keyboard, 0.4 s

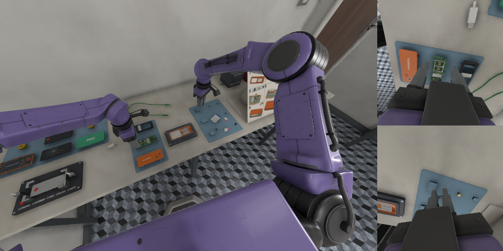R 70 512 521, 0 100 1, 60 0 80, 14. L -245 507 281, 0 100 -1, -40 0 91, 57. Base. Head -17 54. Camera 1412, 0 81 58, 100 0 0

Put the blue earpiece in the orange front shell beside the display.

R> a40 r1 s86 q32 x3 L> d24 f10 w10
